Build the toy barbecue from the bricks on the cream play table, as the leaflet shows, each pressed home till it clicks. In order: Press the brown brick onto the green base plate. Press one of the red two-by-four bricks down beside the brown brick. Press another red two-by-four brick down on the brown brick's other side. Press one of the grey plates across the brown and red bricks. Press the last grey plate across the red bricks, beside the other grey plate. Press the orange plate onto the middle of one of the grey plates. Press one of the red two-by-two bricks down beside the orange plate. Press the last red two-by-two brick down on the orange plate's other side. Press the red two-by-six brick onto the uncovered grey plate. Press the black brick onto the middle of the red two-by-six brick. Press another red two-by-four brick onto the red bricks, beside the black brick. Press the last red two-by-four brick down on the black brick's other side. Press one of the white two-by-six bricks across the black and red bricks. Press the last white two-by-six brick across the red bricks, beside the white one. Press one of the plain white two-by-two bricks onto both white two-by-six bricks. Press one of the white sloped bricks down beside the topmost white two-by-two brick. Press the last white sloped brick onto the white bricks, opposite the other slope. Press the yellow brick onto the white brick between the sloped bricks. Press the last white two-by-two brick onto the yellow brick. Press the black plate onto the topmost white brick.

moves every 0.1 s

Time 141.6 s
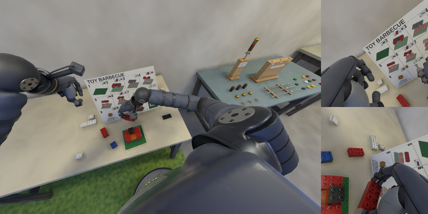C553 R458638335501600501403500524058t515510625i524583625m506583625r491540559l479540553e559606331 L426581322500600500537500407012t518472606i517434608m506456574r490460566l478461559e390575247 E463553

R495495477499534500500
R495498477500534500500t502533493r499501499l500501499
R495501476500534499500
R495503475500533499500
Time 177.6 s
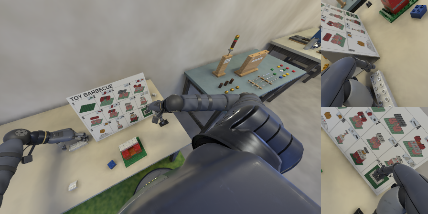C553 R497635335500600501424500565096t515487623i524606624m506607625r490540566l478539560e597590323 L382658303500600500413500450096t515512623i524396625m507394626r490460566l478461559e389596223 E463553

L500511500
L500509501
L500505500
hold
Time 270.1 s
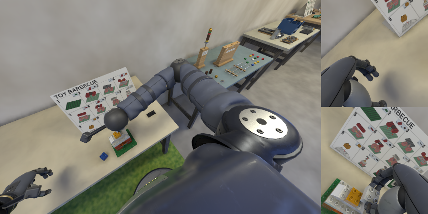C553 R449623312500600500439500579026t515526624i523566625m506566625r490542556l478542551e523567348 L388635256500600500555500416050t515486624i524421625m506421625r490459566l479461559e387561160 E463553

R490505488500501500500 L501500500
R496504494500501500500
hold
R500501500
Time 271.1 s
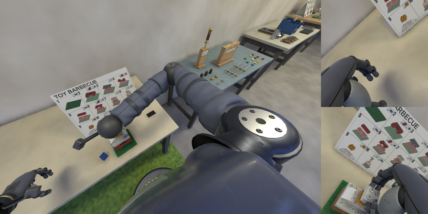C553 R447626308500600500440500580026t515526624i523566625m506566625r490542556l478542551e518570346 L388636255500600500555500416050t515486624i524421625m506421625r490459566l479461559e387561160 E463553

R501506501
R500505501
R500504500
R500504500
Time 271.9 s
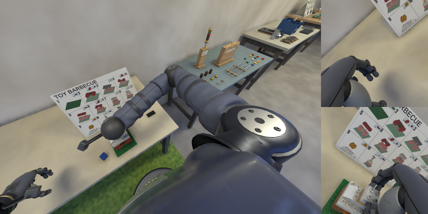C553 R446629309499600500439499579025t515525624i524566625m506566625r490542556l478542551e519572346 L388635256500600500555500416050t515486624i524421625m506421625r490459566l479461559e386561160 E463553

R501509501
hold
R501509501
hold
hold
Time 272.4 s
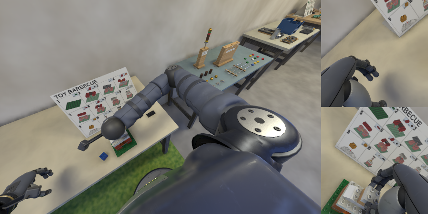C553 R446630309498600500439499579025t515525624i524566625m506566624r490543556l478542551e519572346 L388635256500600500555500416050t515486624i524421625m506421625r490459566l479461559e386561160 E463553

R501505501t501515496i499493498m500493498
R500501501499500498500t500499500i500499500m500499500
R500501501t500499500i500501500m500501500
Rt500498500i500503500m500503500
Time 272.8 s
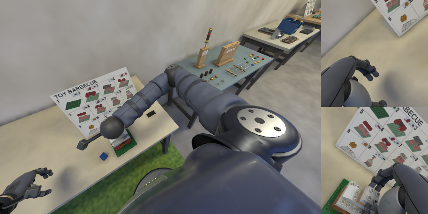C553 R447629309500600499439501580030t515522624i524567625m506567625r490543556l478542551e519572345 L388635255500600500555500416050t515486624i524421625m506421625r490459566l479461559e387561159 E463553

R501500500t500498500i500504500m500504500
R501497500t500493500i500508500m500508500r500499502l500499501
R500491500t500492500i500509501m500510501r500498506l500500503
R500485500t500494500r500499505l500499504e497489501
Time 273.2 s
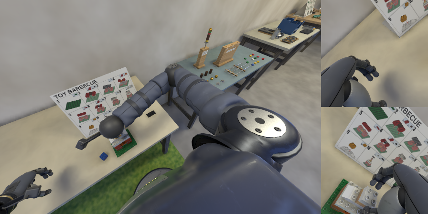C553 R447627309500600499439501580046t515516624i524576625m506577625r490541559l478541553e519571346 L388635255500600500555500416050t515486624i524421625m506421625r490459566l479461559e387561159 E463553

R500483500i500504500m500504500r500499503
R500484500r500500502l501497504
R500491500r500500502l501498503
Rr500500502l501499503
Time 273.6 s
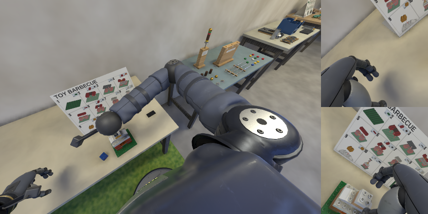C553 R447622309500600499439501579050t515514624i524579625m506579625r490541563l479539558e519567346 L388635255500600500555500416050t515486624i524421625m506421625r490459566l479461559e386561159 E463553

Rr500500502
Rt500501500r500500502
Rl500500501
Rt500498500i499504501m500496499r500500501
Rt500489501i497513502m499480488
Rt500480501i495518501m499467469r500500501
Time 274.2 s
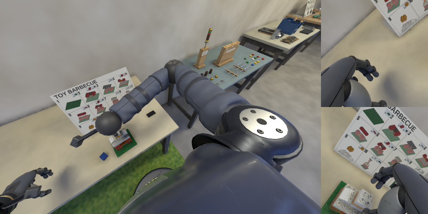C553 R447622309500600499439501579052t515511625i523585627m506571622r490541565l478539559e519567346 L388635255500600500555500416050t515486624i524421625m506421625r490459566l479461559e387561159 E463553

Rt500478499i494521498m500472460
Rt500485497i494514496m501486467
Rm501499483
Rm500499492
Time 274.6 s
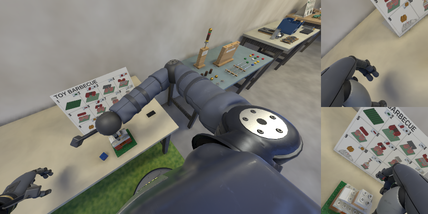C553 R447622309500600499439501579069t515489623i515602625m506544579r490541566l479539560e519567346 L388635255500600500555500416050t515486624i524421625m506421625r490459566l479461559e387561159 E463553

Ri500503499m500500495
hold
hold
hold
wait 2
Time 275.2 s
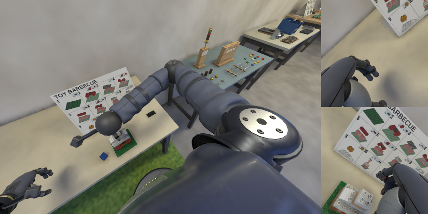C553 R447622309500600499439501579070t515488623i515604624m506544574r490541566l479539560e519567346 L388635255500600500555500416050t515486624i524421625m506421625r490459566l479461559e387561159 E463553

hold
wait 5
R505498506t501506502i500498501
R512497514t501515501i500489501
R522504526t500516498i499488501
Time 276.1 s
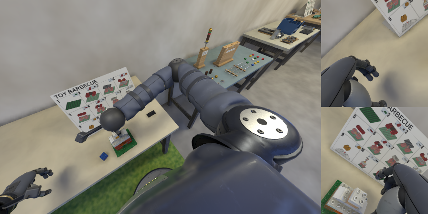C553 R450621313500600500439500579056t516499625i515596626m506544574r490541566l479539560e523567348 L388636255500600500555500416050t515486624i524421625m506421625r490459566l479461559e387561160 E463553

R529514536t500512495i500488496e548498511
R532520540500501500500t500510489i500490489e553499509
R532523540t501511485i501488483e552502504
R532525538t501512488i501490487e551503500
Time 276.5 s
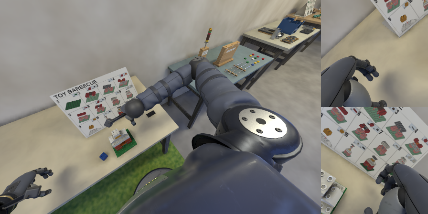C553 R464630330500600500440501580032t517514611i516579611m506544574r490541566l479539560e545567351 L388635255500600500555500416050t515486624i524421625m506421625r490459566l479461559e386561159 E463553

R531526538t501512493i501490493e548502497
R531527538t500509497i501490498e544500495
R530528537t500504499i501494499e538501493
R529529536500501500500t500500499i501495500e533503492
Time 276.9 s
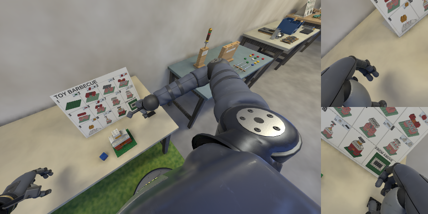C553 R478643346501600499440501580017t517524606i517569607m506544574r490541566l479539560e564567349 L388636255500600500555500416050t515486624i524421625m506421625r490459566l479461559e386561159 E463553

R527529533t500499500i500497500e527504492
R522527527t500501500e519503494
R517523522t500503500e513504495
R512518515t500502500e507503497
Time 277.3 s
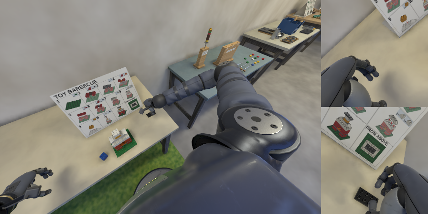C553 R487654358501600499441501580015t517525606i517567608m506544574r490541566l479539560e573569346 L388635255500600500555500416050t515486624i524421625m506421625r490459566l479461559e386561159 E463553

R507513509t500502499i500496499l500500499
R503509504t501502500i500499500l501500500
R501505501i500498499
Ri500501501
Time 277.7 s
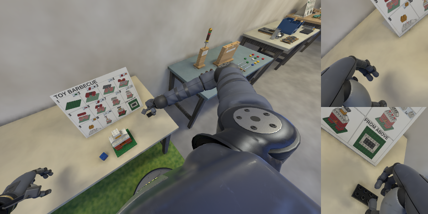C553 R488657359501600499441501580012t518528606i518565607m506544574r490541566l479539559e574570346 L388635255500600500555500416050t515486624i524421625m506421625r490459566l479461559e387561159 E463553

Ri500501500
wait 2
R500508501501501501500
R500515501
R500517500
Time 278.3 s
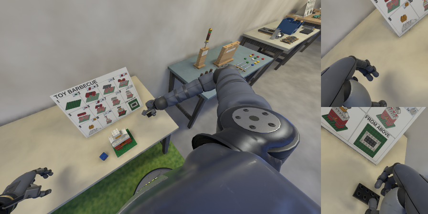C553 R488660360500600500441500581012t518528606i518566607m506544574r490541566l479539559e573572346 L388635255500600500555500416050t515486624i524421625m506421625r490459566l479461559e386561160 E463553

R500516501
R500512500
R500506500
R500502500
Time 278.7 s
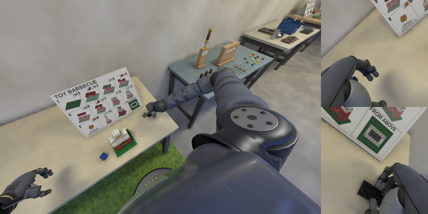C553 R488666360500600500441500581012t518528606i518566607m506544574r490541566l479539559e571575345 L388635255500600500555500416050t515486624i524421625m506421625r490459566l479461559e386561159 E463553

hold
hold
Rt500505500i500496501
hold
Ri500496501
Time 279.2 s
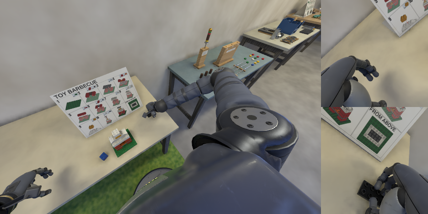C553 R488665360500600500441499581008t517530607i518563608m506544574r490541566l479539559e571575345 L388635255500600500555500416050t515486624i524421625m506421625r490459566l479461559e386561160 E463553

Rt500498500
Rt500500499i500498499
Rt501503498i501496498m500500497r500500497l500500498
Rt501505498i501496498
Rt501506498i501495498m500500497r500500497l501500497
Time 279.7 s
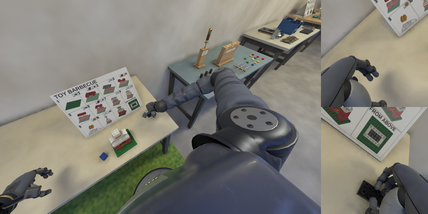C553 R488666360500600500441499581008t518530606i518562607m506544571r490541564l479539558e571575345 L388635255500600500555500416050t515486624i524421625m506421625r490459566l479461559e386561160 E463553

Rm500500497r500500497l501501497
Rt500505498m500500497
Rm500500497r500500497l500500498
Rm500500497r500500497l500500498
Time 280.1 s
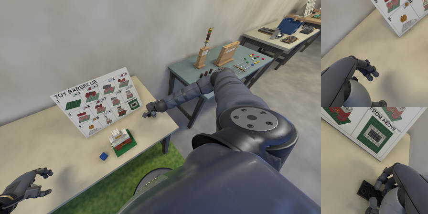C553 R488666360500600500441500581008t517530606i518562607m506544568r490540561l479540555e571575345 L388635255500600500555500416050t515486624i524421625m506421625r490459566l479461559e386561160 E463553

hold
R500494500m500500497r500501497l500501498
R500483500
R497468497e506483503
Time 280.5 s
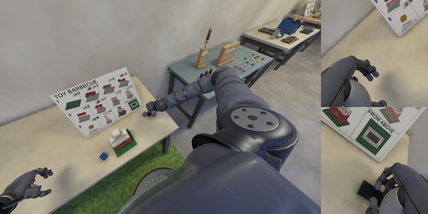C553 R488662360500600500441500581007t517530607i518562607m506544564r490541557l479540552e573573345 L388635255500600500555500416050t515486624i524421625m506421625r490459566l479461559e387561159 E463553

R493454490t500503498i500496499m500501499r499501499l500501499e504478504
R486449481i500497499m500501500r499501500l500501500e498480505
R477453471i501496498
R471461464i501495498
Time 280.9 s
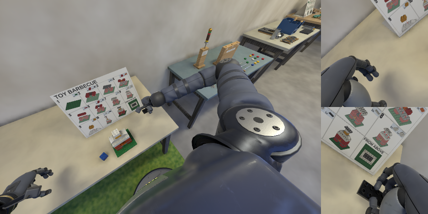C553 R482642352499600501441499581008t517531606i518562608m506545564r490542557l478541552e571566348 L388636255500600500555500416050t515486624i524421625m506421625r490459566l479461559e386561160 E463553

R468466460t500504498
R467471458500499500500i501494497m500500499r500501499l500500499e454497509
R466475456e447497507
R464478455t500505498i501493497e441500503
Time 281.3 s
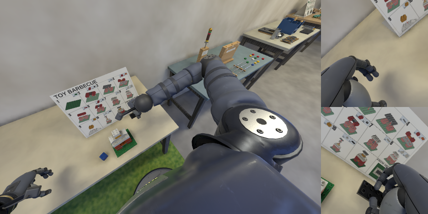C553 R467629334499600501441499581008t517531606i518562608m506545563r490543556l478541551e553565351 L388635255500600500555500416050t515486624i524421625m506421625r490459566l479461559e386561159 E463553

R463482454e437502498
R466487457
R470492462
R477498469
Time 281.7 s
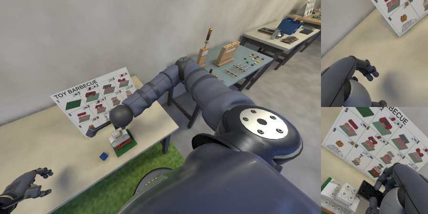C553 R452623315499600501441499581008t517531607i518562608m506545563r490543556l478541551e527567349 L388636255500600500555500416050t515486624i524421625m506421625r490459566l479461559e387561160 E463553

R484503478t500504498i501495498
R490505487t500503498i501496498e483502494
R496505495t500502499m500500502r500499502l501500502
R499503499m500499503
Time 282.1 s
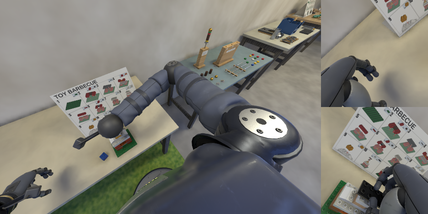C553 R447624309499600501441499581008t517531607i518562608m506545563r490542557l478541551e519568346 L388636255500600500555500416050t515486624i524421625m506421625r490459566l479461559e387561160 E463553

Rm500499503r500499503l501499502
R500500500m500500502l500499502
hold
hold
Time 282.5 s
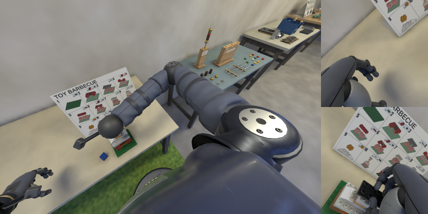C553 R447625308499600501441499581008t517530607i518562608m506544567r490541560l478540554e518569346 L388636255500600500555500416050t515486624i524421625m506421625r490459566l479461559e387561159 E463553

R500502500499498499500
R501505501
R501506501499499499500
R500506500
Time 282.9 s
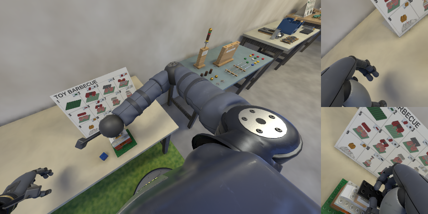C553 R447627309501600499439501579008t517530607i518562608m506544567r490541560l478540554e519569346 L388636255500600500555500416050t515486624i524421625m506421625r490459566l479461559e386561159 E463553

R500505500
R500504500
hold
hold
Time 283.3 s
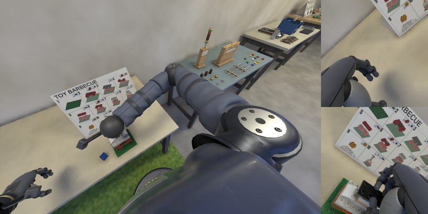C553 R447628309501600499439501579008t517530607i518562608m506544567r490541560l478540554e519570346 L388636255500600500555500416050t515486624i524421625m506421625r490459566l479461559e386561160 E463553

R501504500i500497499m500500501l501500500
R501507500t500503498
R501508500i500496499
R501509501t501504499i501495499m500500499r500500499l500501499
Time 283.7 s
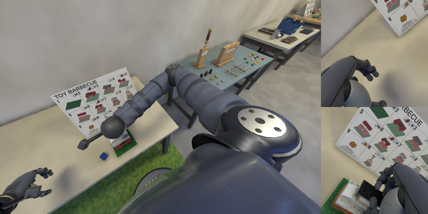C553 R447629309500600499439500579008t517531606i518562607m506544568r490541560l479540554e519571346 L388636256500600500555500416050t515486624i524421625m506421625r490459566l479461559e386561160 E463553

R501509501t501504498m500500498r500501498l500501498
R501510501t501505498i501494499m500500497
Rm500500497r500501498l500501498
Rt501506498i501494498r500501498
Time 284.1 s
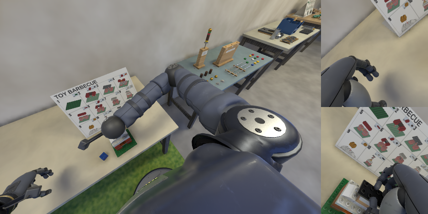C553 R447629309499600500439500579008t518530606i518562607m506544564r490543557l478542552e519571346 L388636256500600500555500416050t515486624i524421625m506421625r490459566l479461559e386561160 E463553

Rm500501498
hold
R501508501500500499500t500504499i500495499
R501504501t500501500i500498500m500499501
R501501501t500499500i500501500
R501500501t500497501i500502500
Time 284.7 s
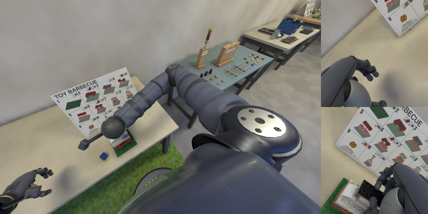C553 R447629309500600500439500579008t517530606i518563607m506544564r490543556l478542551e520571346 L388636255500600500555500416050t515486624i524421625m506421625r490459566l479461559e387561160 E463553

hold
R500499500t500498500
R500497500
R500490500m500500502r500499502l500499501
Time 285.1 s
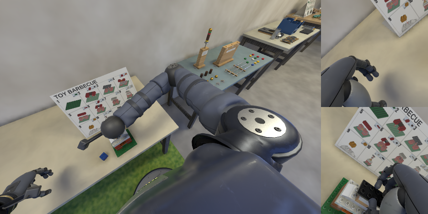C553 R447628309500600500439501579011t518528606i518564607m506544564r490543556l478542551e520571346 L388635255500600500555500416050t515486624i524421625m506421625r490459566l479461559e386561159 E463553

R500482500i500501501m500499506r500500503l500500503
R500480500m500500506r500499504l501498505e497486502
R500482500m500500506r500499504l500499503
R500490500m500500505r500500503l501498504
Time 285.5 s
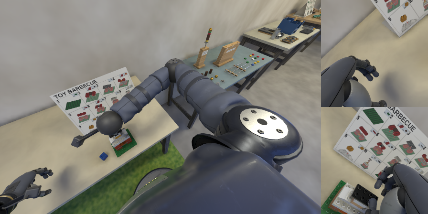C553 R447620309500600500439500579012t518528606i518565608m506544570r490542561l478540556e519566347 L388635255500600500555500416050t515486624i524421625m506421625r490459566l479461559e386561159 E463553

R500497500r500498504
Rl501499503
Rr500499503
R501499501500499500500t499496500i499505500
